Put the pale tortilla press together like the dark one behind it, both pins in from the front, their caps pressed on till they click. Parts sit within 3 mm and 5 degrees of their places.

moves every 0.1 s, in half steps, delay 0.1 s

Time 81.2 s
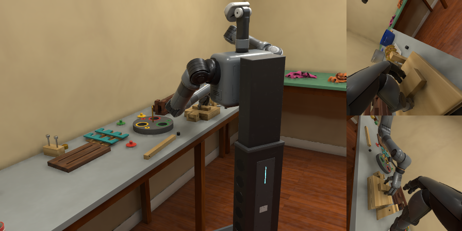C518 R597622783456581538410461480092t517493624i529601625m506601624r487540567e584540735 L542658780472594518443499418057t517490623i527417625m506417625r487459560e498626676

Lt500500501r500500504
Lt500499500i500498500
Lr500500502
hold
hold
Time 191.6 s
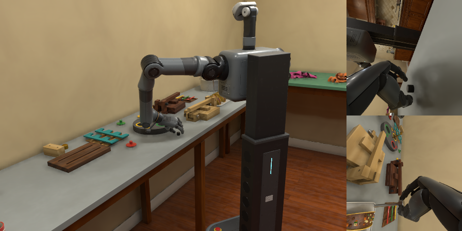C518 R568624831474580553406492466006t517531623i525561625m506545564r486543556e666609760 L500669696540573556410519539023t517480623i526427625m506456575r487460567e472564635

hold
hold
L500502500
Lt502497500i500502500
Lt502495500i500504500
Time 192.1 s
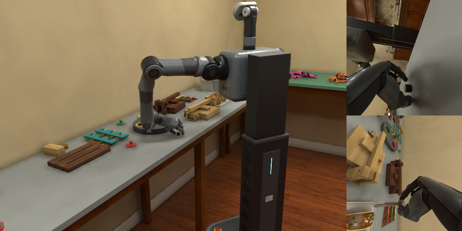C518 R568624831474580553406492466006t517531623i525561625m506545564r486543556e666609760 L500670696539573556410519539023t515480623i526427625m506456575r487460567e471565636

L498502499498500499500
Lt502495500i500504500
L501502498t502496500i500504500
Lt502496500i500504500
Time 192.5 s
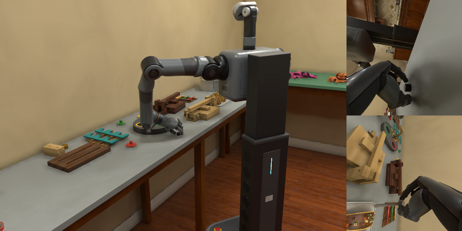C518 R568624831474580553406492466006t517531623i525561625m506545564r486543556e666609760 L500670696539573556410519539017t515477623i526431625m506456575r487460567e471565636

Lt502496500i500504500
Lt502496500i500504500
Lt502496500i500504500
Lt502496500i500504500
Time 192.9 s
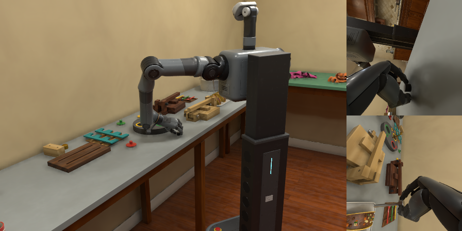C518 R568624831474580553406492466006t517531623i525561625m506545564r486543556e666609760 L500670696539573556410519539012t515474623i525436625m506456575r487460567e471566636

Lt502495500i500504500
Lt502495500i500504500
Lt502499500i500501500
Lt502495499i500504499m500500499r500500499
